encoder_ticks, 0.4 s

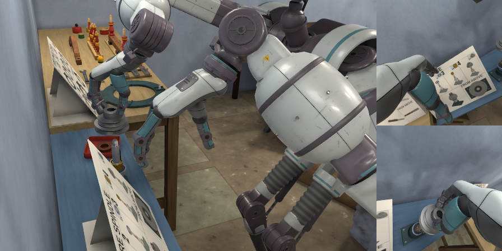R joints 145 24 -105 109 -100 101 -54, 696 -21 285, 0 -1 -100, 70 -72 1, 35, tips 21 31 153, 34 85 154, 9 86 154. L joints 90 61 -31 128 66 -102 48, 628 298 333, 0 0 -100, -100 0 0, 119, tips 22 14 152, 30 -130 154, 6 -130 154. Torso joints 401. Base. Camera 841 833 703, -36 -80 -48, -92 39 4
3693,2322,850,3293,911,3200,1433,35,21,31,153,34,85,154,9,86,154,3074,2744,1693,3500,2796,885,2597,119,22,14,152,30,-130,154,6,-130,154,401,0,0,2048

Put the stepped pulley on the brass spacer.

3663,2304,831,3301,887,3185,1472,20,23,60,144,32,71,150,8,72,150,3072,2746,1695,3501,2797,887,2597,119,22,14,152,30,-130,154,6,-130,154,401,0,0,2048
